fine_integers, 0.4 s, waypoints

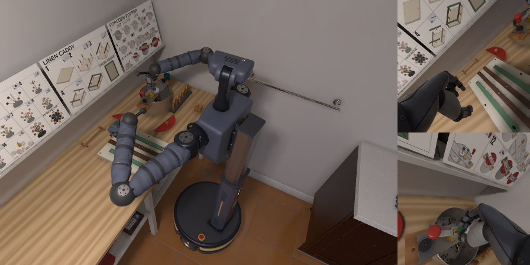R 649 -116 1069, 3 2 -100, 85 -53 2, 9, tips 15 34 124, 23 57 125, 6 60 125, -10 43 56, -22 42 50. L 410 315 1124, 0 -1 -100, -100 -3 0, 25, tips 15 -19 124, 15 -74 125, 6 -44 74, -10 -40 66, -21 -39 60. Base. Camera -334 761 2090, 36 -56 -75, -79 -60 7
64930,-11574,106884,-27483,-15190,-526,937,1536,3404,12420,2334,5707,12528,619,5974,12543,-1016,4298,5583,-2203,4208,5047,41046,31465,112361,22491,-21869,101,2467,1498,-1914,12402,1541,-7392,12537,612,-4371,7401,-976,-3988,6587,-2141,-3876,5987,0,0,0

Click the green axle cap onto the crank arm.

64988,-11639,106693,-27479,-15236,-614,0,1539,4887,11930,2284,5147,12369,582,5070,12143,-1029,4323,5576,-2135,4122,5103,41030,31439,112389,22489,-21870,99,2462,1507,-1918,12403,1541,-7351,12531,606,-4378,7418,-980,-3979,6580,-2137,-3876,5976,1,0,4
